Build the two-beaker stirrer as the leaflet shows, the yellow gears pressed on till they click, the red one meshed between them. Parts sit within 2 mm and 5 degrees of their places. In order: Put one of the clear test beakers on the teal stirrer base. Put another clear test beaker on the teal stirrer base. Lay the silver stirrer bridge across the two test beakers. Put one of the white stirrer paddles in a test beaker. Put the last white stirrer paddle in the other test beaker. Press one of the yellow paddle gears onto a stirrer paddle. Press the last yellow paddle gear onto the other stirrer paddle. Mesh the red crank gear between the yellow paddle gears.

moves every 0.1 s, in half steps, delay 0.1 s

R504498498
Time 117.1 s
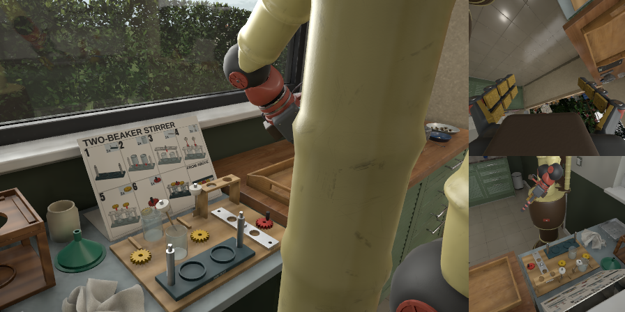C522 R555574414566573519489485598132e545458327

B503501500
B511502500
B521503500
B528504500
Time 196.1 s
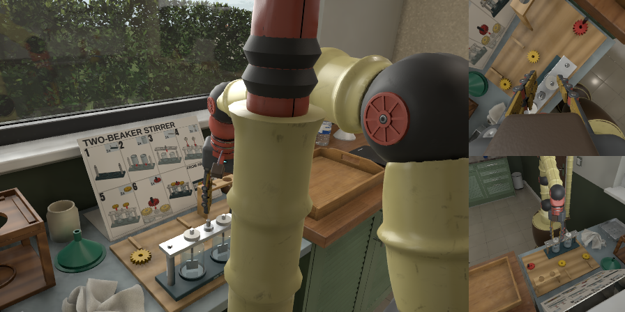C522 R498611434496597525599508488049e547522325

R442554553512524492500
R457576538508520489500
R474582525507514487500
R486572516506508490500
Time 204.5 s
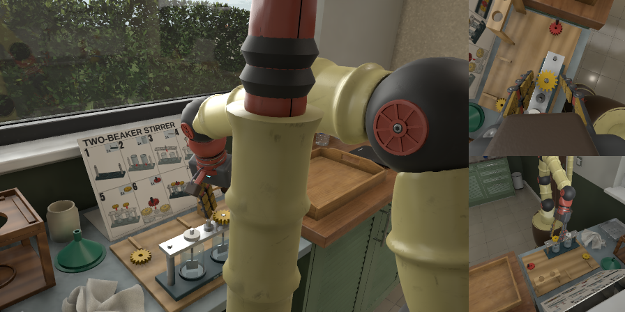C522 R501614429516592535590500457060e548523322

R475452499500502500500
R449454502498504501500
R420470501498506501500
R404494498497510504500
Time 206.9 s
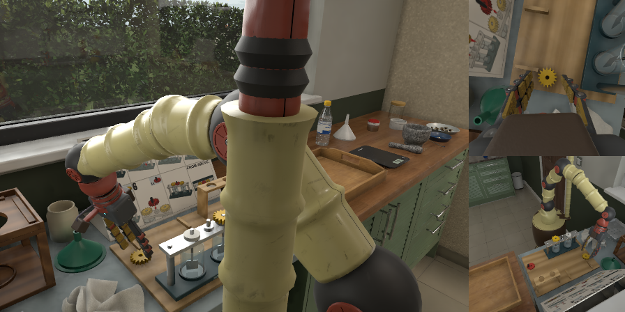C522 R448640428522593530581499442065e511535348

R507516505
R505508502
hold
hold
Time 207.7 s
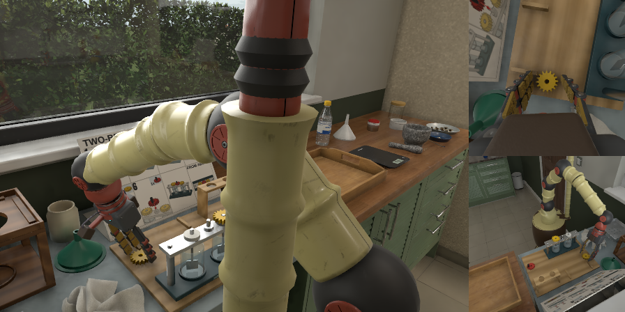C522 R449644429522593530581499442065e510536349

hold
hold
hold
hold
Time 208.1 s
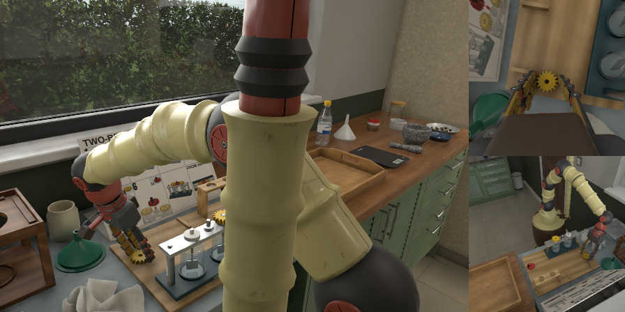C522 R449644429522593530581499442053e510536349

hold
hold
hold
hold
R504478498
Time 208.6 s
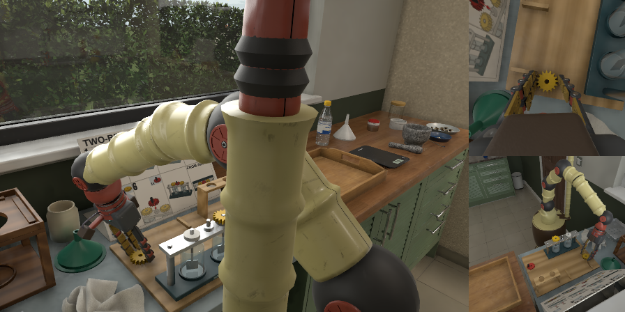C522 R449644429522593530581499442052e510536349

R508460498500498500500
R521440496501492502500
R538430491501486502500
R555416485499480503500
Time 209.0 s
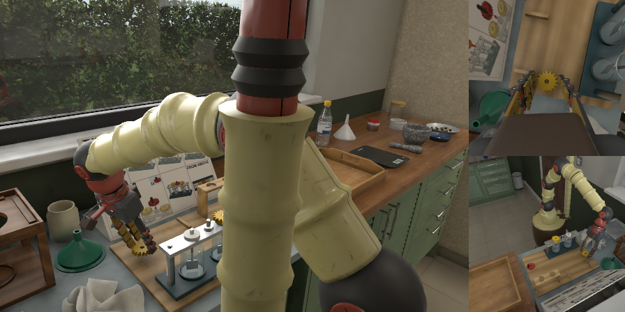C522 R451636429520593531584500445052e513534347

R566410479498474501500
R569408473497470499500
R568410467499468498500
R570416461499466498500
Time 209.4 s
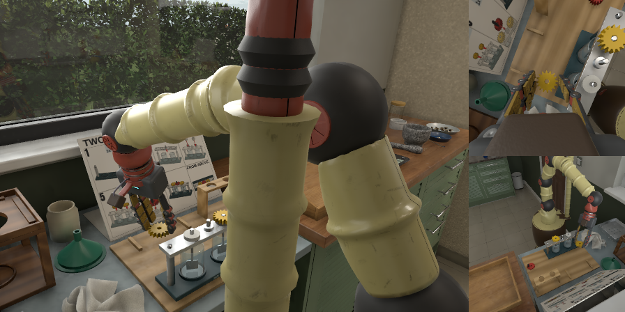C522 R465618424512593533593501463052e530526336

R572426461498464496500
R571448463500466496500
R563472470501472497500
R545500479501480497500
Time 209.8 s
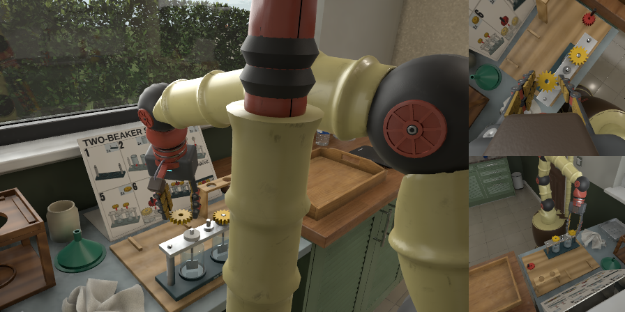C522 R479605416505593536599500487052e547522321

R528512488501488497500
R513514495
R506502499500498500500
hold
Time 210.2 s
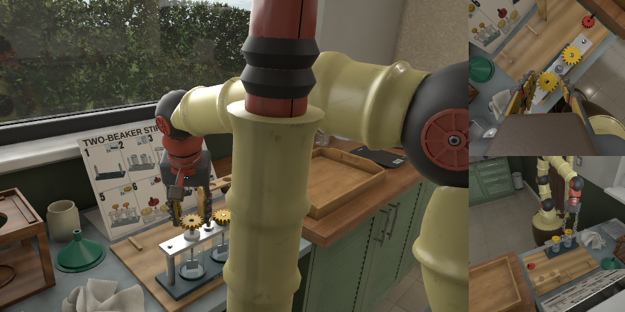C522 R483608414503593536600499495052e553522315

R505496497
hold
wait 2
R501500497
R502502495500502500500
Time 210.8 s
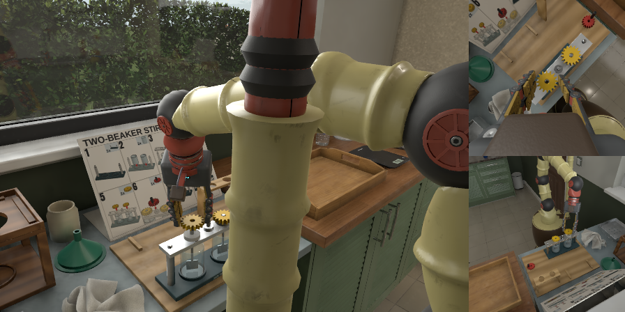C522 R484608414503593536600499495052e553522315

R502506495
R503506496503502501500
R503508496
R503508496
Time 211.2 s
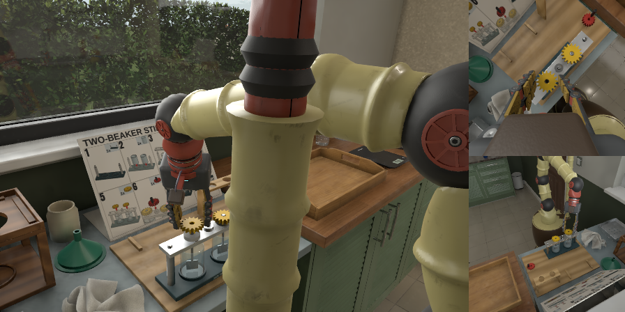C522 R484609414503593537600499494052e553522315

R501508497
R502508499
R502508499
R504508498
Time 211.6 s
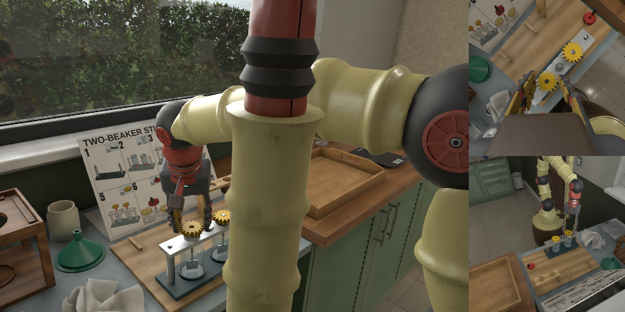C522 R483612414503593537600499494052e553522315

R504508498
R504508498
R504512498
R504516498
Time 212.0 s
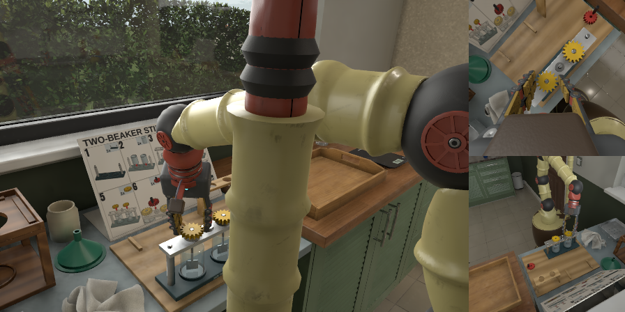C522 R484613414503593538600500494052e553523315

R504520498
R504524498497502499500
R504526498
hold
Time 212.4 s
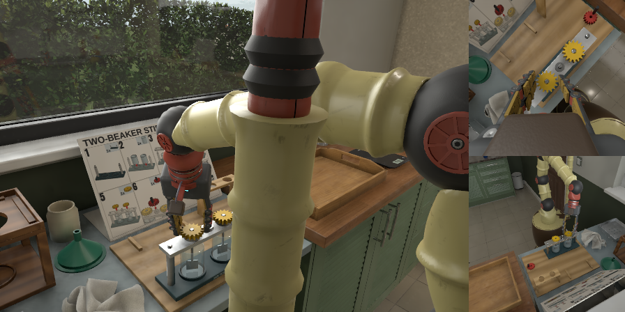C522 R484613414503592538600500493052e553523316

hold
hold
R504508498
R504500498497500499510
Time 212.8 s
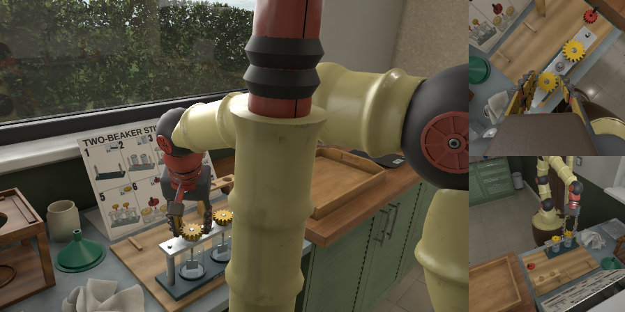C522 R484614414503592538600500493052e552523316

R504498498497500499508
hold
hold
hold
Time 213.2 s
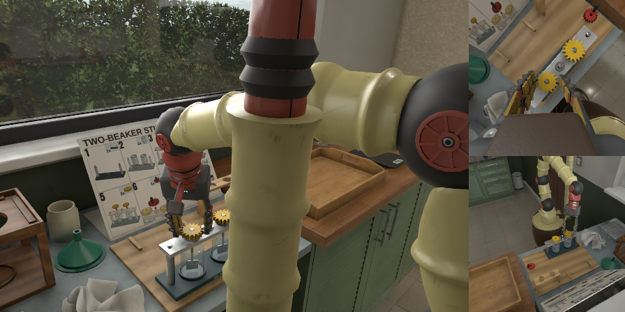C522 R484615414504593537600499493058e552523316

hold
hold
hold
R502482499
R505468502500500500465
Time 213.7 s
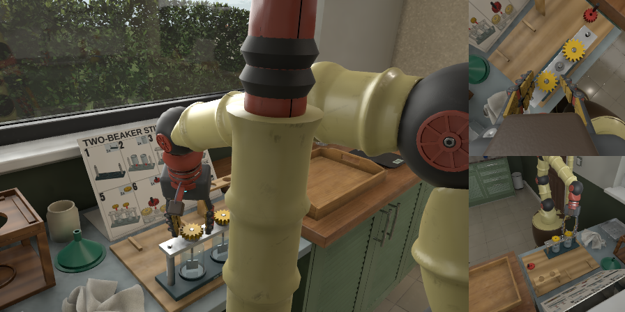C522 R484614414503593537600499493060e552523316

R521460518500498500500
R539462536
R558466556503498501500
R568472566503496501500
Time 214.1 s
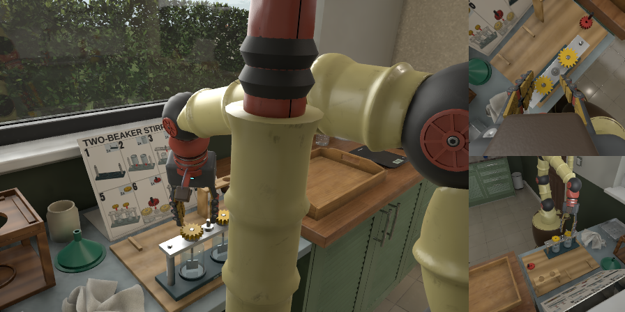C522 R487608417503593536600499494060e553522315

R576480573504496498500
R575490576504496498500
R575504576504494498500
R574514577504494500500
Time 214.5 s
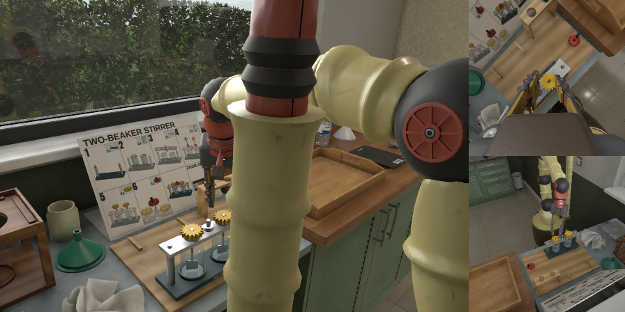C522 R502604432501593537600500497031e551522316

R570528574504494500500
R568540571505492497500
R565548570505492497500
R564550568504494498500
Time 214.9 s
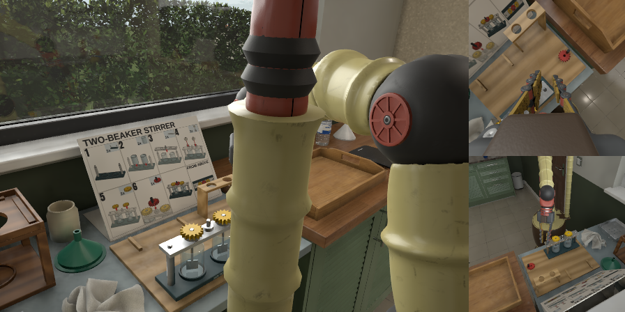C522 R516610448499592539600500503025e548522324

R565552565504496500500
R563554560504496500500
R554550553504496498500
R542542546
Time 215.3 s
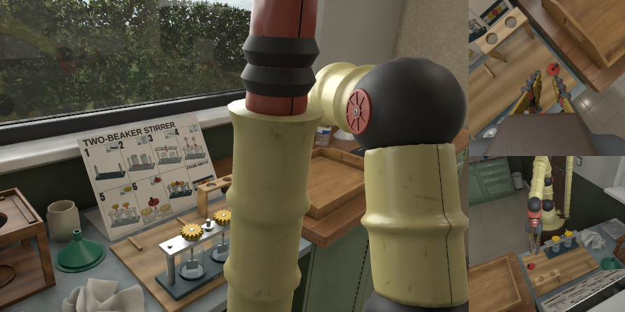C522 R529621462497592540600500507025e547524336

R526536532502498499500
R515530519
R506516508
hold
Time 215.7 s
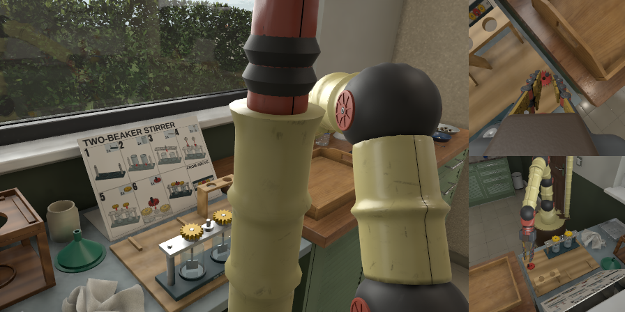C522 R535630469497592540600500509025e548527344

hold
hold
hold
hold
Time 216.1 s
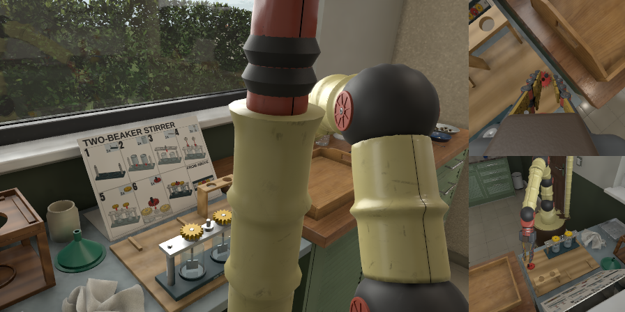C522 R535630470497591541600500508025e548527345

R502498499
hold
R500498500
hold
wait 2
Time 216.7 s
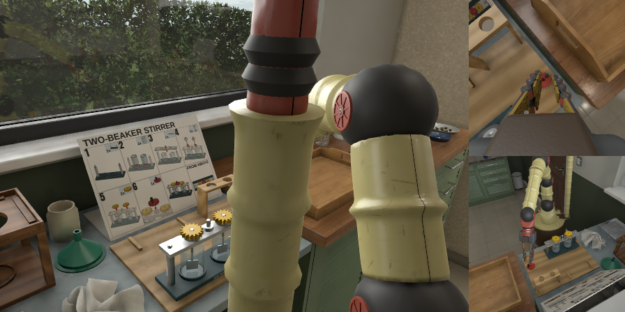C522 R535631470497591541600500508025e547527345

R499510503
R498526510501500502500
R498536514
R499532516
R501524511
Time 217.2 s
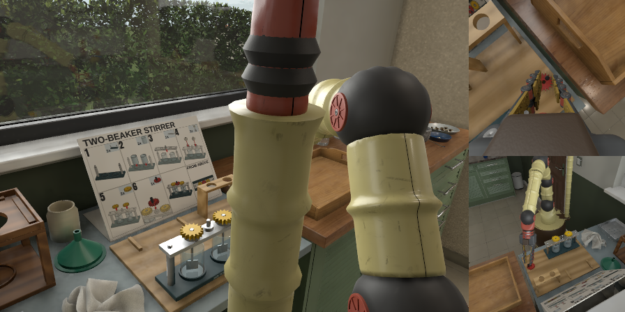C522 R535635472496591541600500508025e547528349

R501516506
hold
hold
hold
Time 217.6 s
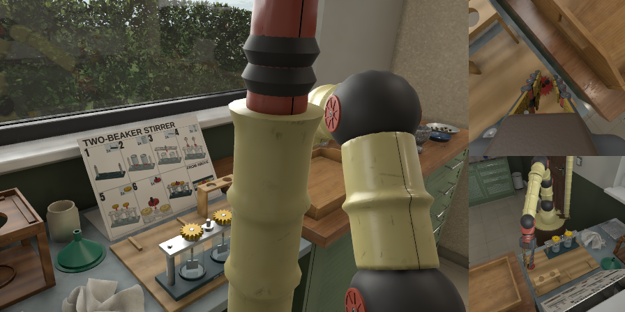C522 R535640474496591541600500508025e547530352

R502498499500500500475
hold
hold
R501496497
hold
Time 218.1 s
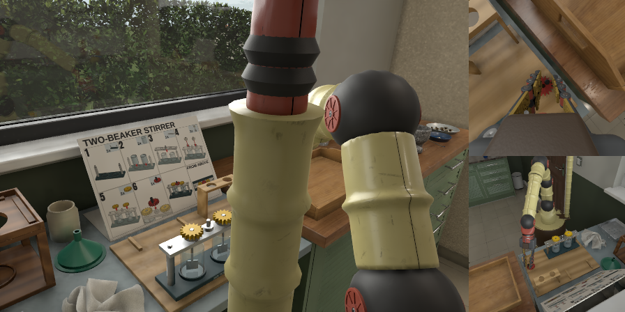C522 R535640474496591541600500508022e547530352

hold
hold
hold
hold
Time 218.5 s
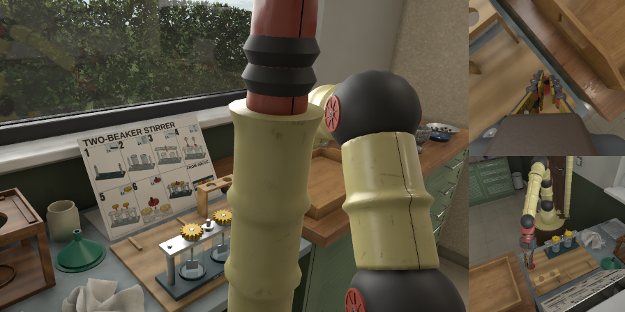C522 R535640474496591541600500508011e547530352

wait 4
R501496497
hold
hold
hold
R499480498
R497462495
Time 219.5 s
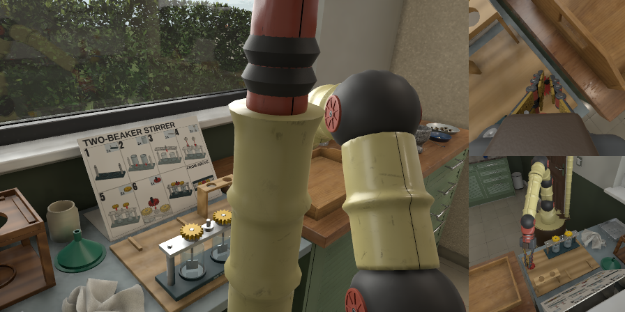C522 R534640474496591541600500508011e547530352

R488442481500498500500
R479434468500496500500
R467422454500494500500
R459416447500494500500
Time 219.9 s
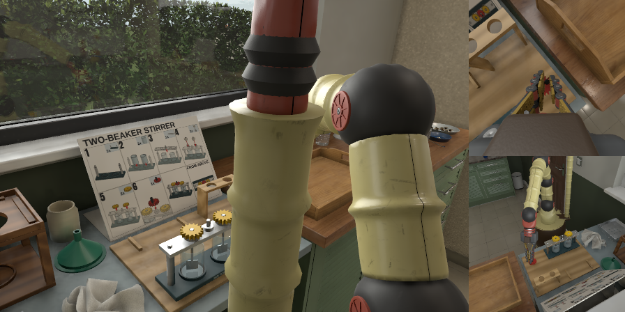C522 R531628470496591541599500510011e547527345

R456412442498494501500
R454414438498494501500
R449420436498490501500
R444430432498488501500
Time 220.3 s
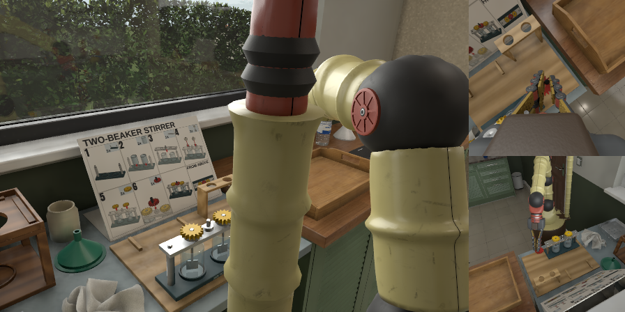C522 R522611458494591541599500514011e548523331

R438448424498484501500
R433468418498480501500
R429482415498478501500
R430486417498480501500
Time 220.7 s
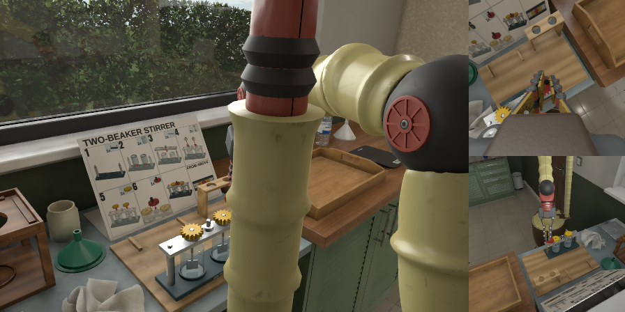C522 R508602442490591540597499526011e550522318

R438490424498482501500
R447492433498486501500
R464500453497490504500
R480510470
